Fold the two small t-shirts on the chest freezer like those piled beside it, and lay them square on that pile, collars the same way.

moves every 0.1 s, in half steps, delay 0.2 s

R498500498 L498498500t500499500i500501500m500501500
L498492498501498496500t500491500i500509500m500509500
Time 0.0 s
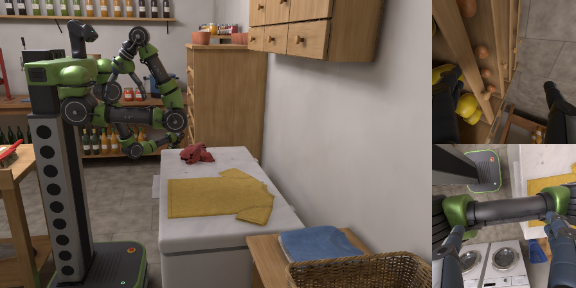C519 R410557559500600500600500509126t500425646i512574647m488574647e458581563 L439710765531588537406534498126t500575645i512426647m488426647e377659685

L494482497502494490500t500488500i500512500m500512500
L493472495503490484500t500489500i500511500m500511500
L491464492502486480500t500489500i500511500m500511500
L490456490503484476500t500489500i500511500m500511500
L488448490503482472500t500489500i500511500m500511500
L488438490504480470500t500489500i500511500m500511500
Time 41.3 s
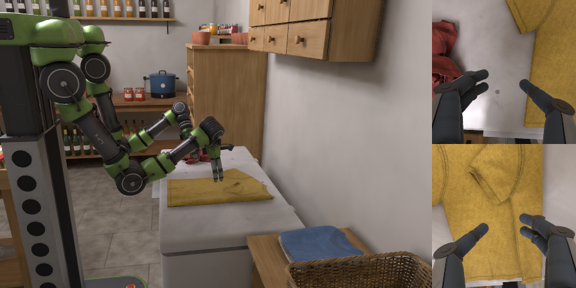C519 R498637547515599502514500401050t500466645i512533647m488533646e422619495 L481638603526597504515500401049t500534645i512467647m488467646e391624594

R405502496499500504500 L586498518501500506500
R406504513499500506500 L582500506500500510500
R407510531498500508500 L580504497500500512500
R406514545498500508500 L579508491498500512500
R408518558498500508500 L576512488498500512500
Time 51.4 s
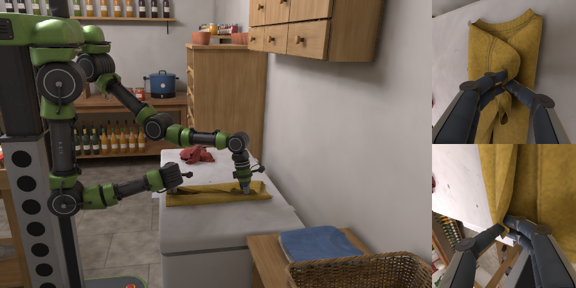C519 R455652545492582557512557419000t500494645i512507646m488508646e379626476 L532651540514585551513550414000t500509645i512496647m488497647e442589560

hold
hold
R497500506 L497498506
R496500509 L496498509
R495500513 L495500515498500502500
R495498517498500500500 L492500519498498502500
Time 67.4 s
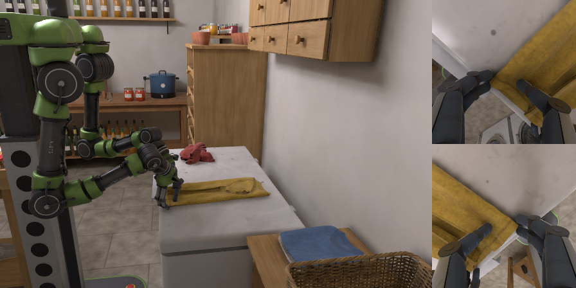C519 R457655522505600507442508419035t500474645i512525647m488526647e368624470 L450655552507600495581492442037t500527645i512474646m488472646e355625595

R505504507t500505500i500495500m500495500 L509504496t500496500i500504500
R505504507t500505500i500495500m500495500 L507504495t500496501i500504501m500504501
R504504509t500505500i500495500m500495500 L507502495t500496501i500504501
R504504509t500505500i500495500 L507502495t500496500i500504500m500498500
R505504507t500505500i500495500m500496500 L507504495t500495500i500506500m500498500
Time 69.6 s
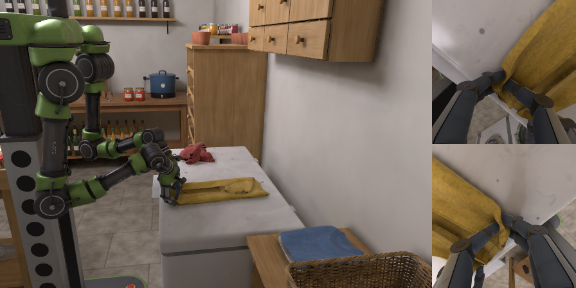C519 R459655524505600507442509419001t500487646i512504648m488506647e371625470 L453656550507600495581491443000t500505643i512493647m488486642e358625594

R500482500 L500480500
R502476500 L502474500
R504472501 L504472501500500498500
R506468501500500498500 L504470503m500505498
R506468501 L506468503500500498500
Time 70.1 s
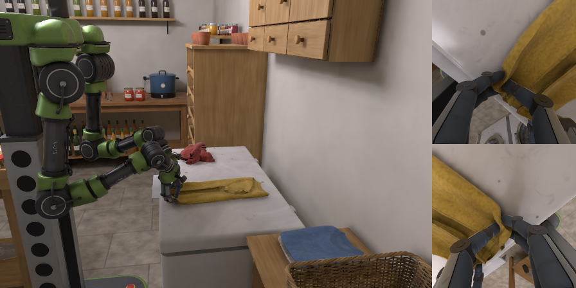C519 R459652525505600507443509419000t500487645i512503647m488506647e372625471 L454652550507600495581491442000t500505643i512493647m488488642e359626593

R508468502501500496500 L509466504501502496500
R512468502501500496500 L512468502
R514468503501500496500 L514468503501502496500
R516468503501500496500 L513470505
R516470503501500496500 L515470505501500496500
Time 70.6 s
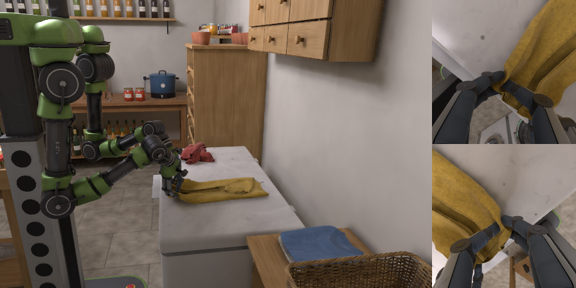C519 R461646525507599507443510419000t500487645i512503647m488506647e375626473 L456646551509599495581490442000t500505643i512492647m488488642e363626592

R516474503 L515474505501500496500
R516476503501500496500 L515476505
R514480503 L513480505500502498500
R510484502 L512484502500502498500
R506490501 L506490501
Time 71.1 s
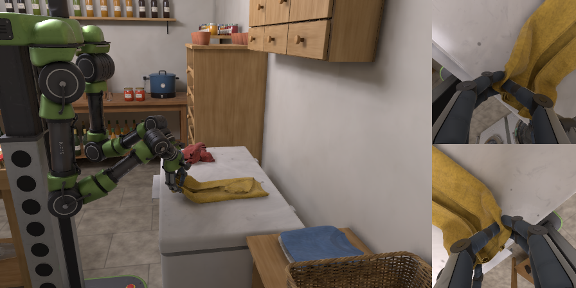C519 R464641525509599508443512419000t500487645i512503647m488506647e379626475 L459641552511599496580489442000t500505643i512492647m488488642e366626590

hold
hold
hold
R504490503500500498500 L504490501500500498500
R511480504501500496500 L511480504501498496500
R519472506 L517472505
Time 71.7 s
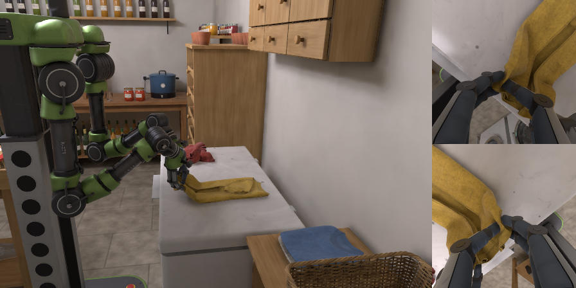C519 R466639526510599508443512419000t500487645i512503647m488506647e381626476 L460639552512599496580488441000t500505643i512492647m488488642e368626589

R524468505501500496500 L521468506501498496500
R526466505501500496500 L523466506501500494500
R528464505501500494500 L527464507501500494500
R529464506501500494500 L529462508501500494500
R533462506502500492500 L533462508501498494500
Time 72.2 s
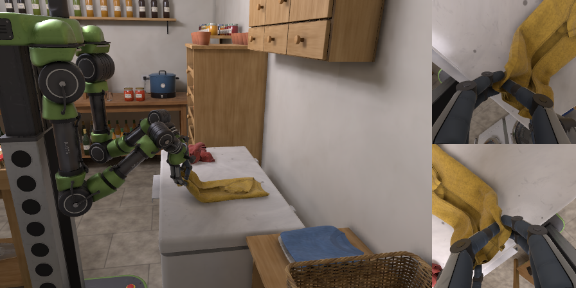C519 R471633527513599509443514419000t500487645i512503647m488506647e387627478 L465633553515599496580486441000t500505643i512492647m488488642e374627588

R537462507 L537460509501498494500
R539462508501500494500 L539462511502498492500
R543462508501500494500 L542462512
R545462509502500492500 L544462513502500492500
R549460509502500492500 L548460513503500494500
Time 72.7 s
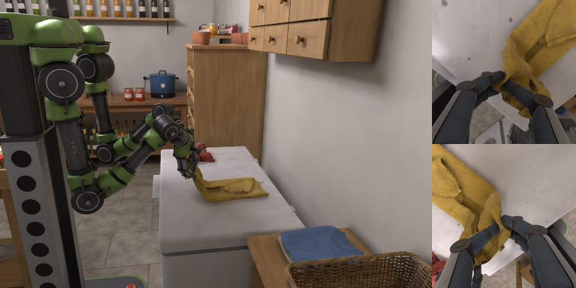C519 R478626528517598509444517419000t500487645i512503647m488506647e397626482 L472626555519598497580483442000t500505643i512492647m488488642e383626585

R555458511502500492500 L552460514503500493500
R559458511501500494500 L558458517
R561462512501500494500 L560460518502500492500
R563466512502500492500 L562466518
R565472512 L564472516501500494500
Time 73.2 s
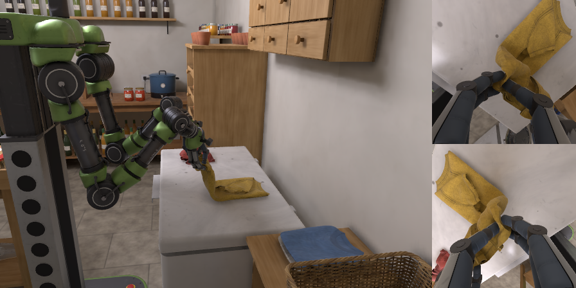C519 R488619530521597510445520419000t500487645i512503647m488506647e406624486 L482619558523597499579481442000t500505643i512492647m488489642e392624583

R567480513 L566482519
R568488515500500500500 L568490517500500500500
R572498516499500504500 L570498519499500504500
R574504516498500508500 L574504518498500508500
R575510514498500510500 L574510518498500510500
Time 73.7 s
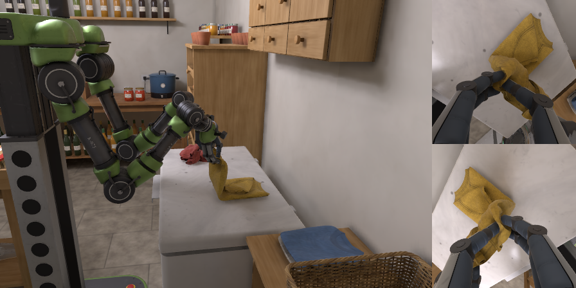C519 R502614533524597511445522419000t500487645i512503647m488506647e419621490 L496614562525597499579479442000t500505643i512492647m488489642e404621583

R573512514498500510500 L572514518496500509500
R569516513498500512500 L568516517496500511500
R562520514497500514500 L564518516495500513500
R559526513497500514500 L559526513497500514500
R557532513497500516500 L557532513497500516500
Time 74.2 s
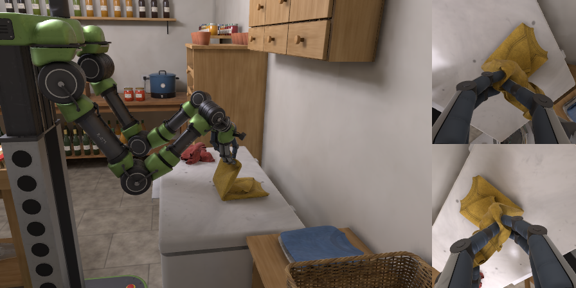C519 R518616536517598509444517419000t500487645i512503647m488506647e432614494 L511616565518598497580484442000t500504643i512492647m488489642e417615584

R553538512497500516500 L553540512497500516500
R549542511497500516500 L549542511497500516500
R545544511497500514500 L545544511497500514500
R543544510497500514500 L541544510495500513500
R537542507498500512500 L537542511495498513500
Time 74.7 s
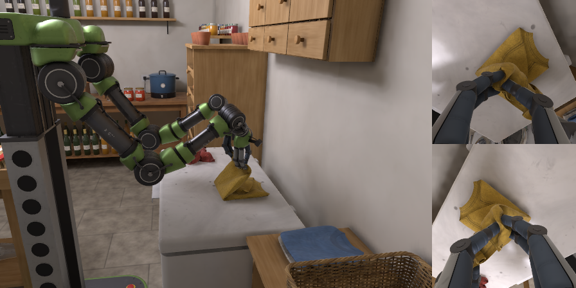C519 R530624539504600507443507418000t500487645i512503647m488506647e444606497 L524624568505600495581493442000t500504643i512492647m488489642e430607585

R533540506498500512500 L533540508498498512500
R531540506498500510500 L531538508498500510500
R528538505496500509500 L528538505498500508500
R524536505497500507500 L523536506498500508500
R521534506498500508500 L521534506498500508500i500526487
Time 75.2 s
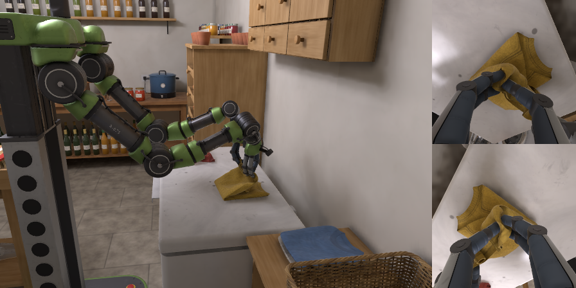C519 R538633541494600505442501418000t500487645i512503648m488506647e452599499 L532633570496600493582499443000t500504643i512492647m488489642e437601586

R519532506499500506500 L519532506498500508500t500476486
R515528505499500506500 L515528505
R510518502 L510518502499500504500
Lt500476485i500527486m500506498
hold
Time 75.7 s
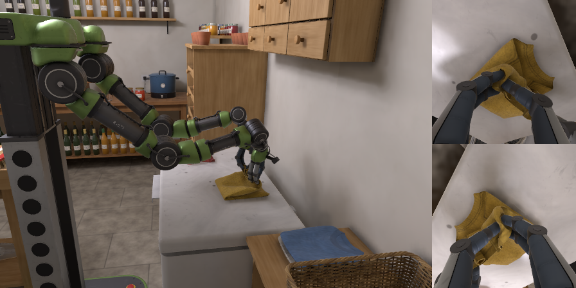C519 R543640542489599503442496418000t500488645i512503648m488506647e457593500 L536640571491599492582503443000t500503644i512492648m488488642e441597587

hold
hold
Li500528486
hold
R492492498 L492494498500500498500
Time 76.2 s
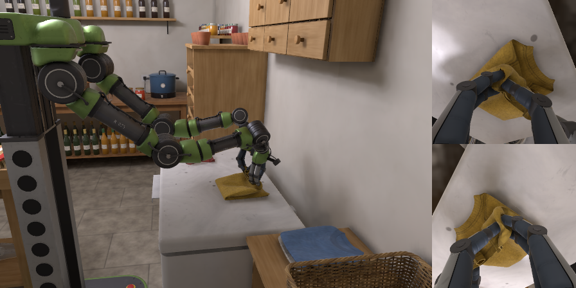C519 R543641542489599503442496418000t500488645i512503648m488506647e457593500 L537641571490599492582503443000t500503644i512492648m488488642e442596587

R484486497500500498500 L484486497501500496500
R475478493501500494500 L474478495501500494500
R467474492502500492500 L467472494502500492500
R459472490502500492500 L459472492502500492500
R455474489502500490500 L455474491502500490500
R451480489502500490500 L451480493502500492500
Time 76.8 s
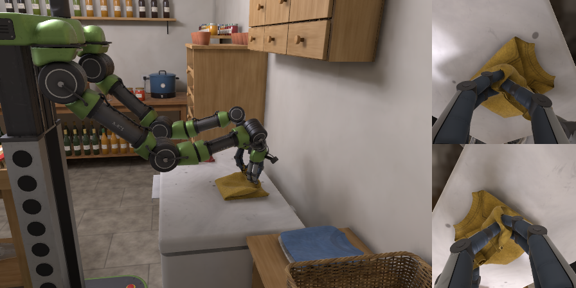C519 R540638541491600504442498418000t500488645i512503648m488506647e453597499 L534638571493599492582501443000t500503644i512492648m488488642e438600587

R451484489502500490500 L451484491502500490500
R451486489502500492500 L451488491502500492500
R453488489502500492500 L451490489502500492500
R457492490501500494500 L455492489502500492500
R461496491501500494500 L461494491
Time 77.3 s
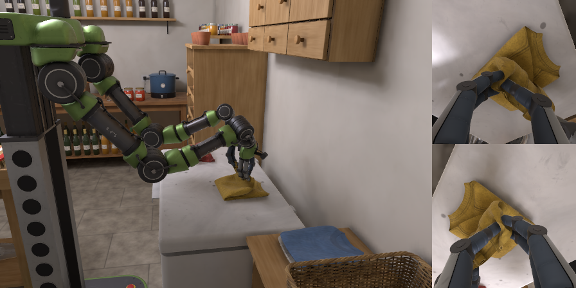C519 R531634539498600505442503418000t500487645i512503648m488506647e442608496 L524634569500600493582496443000t500503644i512492648m488488642e427609586

R475502493500500498500 L476500495
R492508498 L494508499500500502500
R508514502499500506500 L509514504499500506500
R517518505498500508500 L517520505498500508500
R522522504498500510500 L521522506498500508500
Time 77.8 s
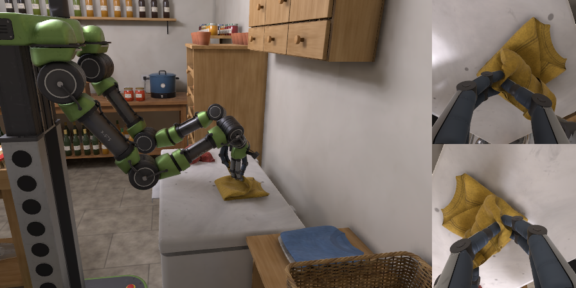C519 R525634538501600506442505418000t500487645i512503648m488506647e438610495 L519634567503600494582494443000t500503644i512492648m488488642e423612585

R524524505498500510500 L523524506498500510500
R526526505498500510500 L526524505498500510500
R528526505498500510500 L526526505498500512500
R527526507498500512500 L528528505498500512500
R527526507497500514500 L527528507498500512500
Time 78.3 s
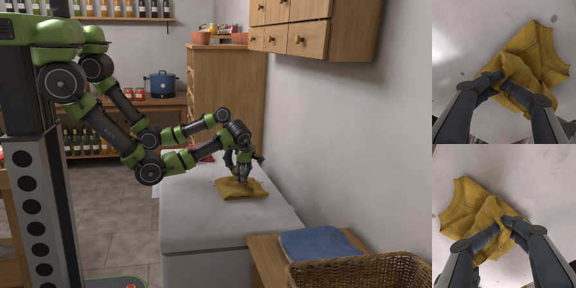C519 R530639539494600504442500418000t500487645i512503648m488506647e444606496 L524639568496600493582499443000t500503644i512492648m488488642e429608586

R525526507497500514500 L527524507496500511500
R526522505498500512500 L525522507496500511500
R522520504496500509500 L519520506496500509500
R518516503497500507500 L515516505498500508500
L509510504499500506500
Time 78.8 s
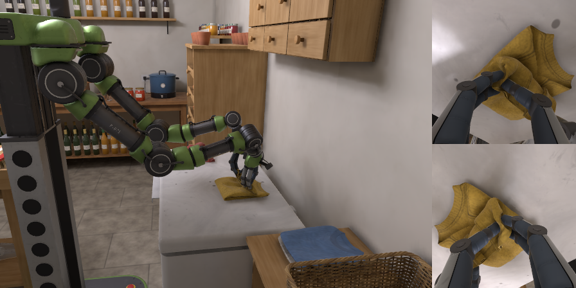C519 R536645540484599503443493418000t500488645i512503648m488506647e453598499 L529645570487599490582505443000t500503644i512492648m488488642e437601587

R504504503 L504504501
hold
R498498500
hold
hold
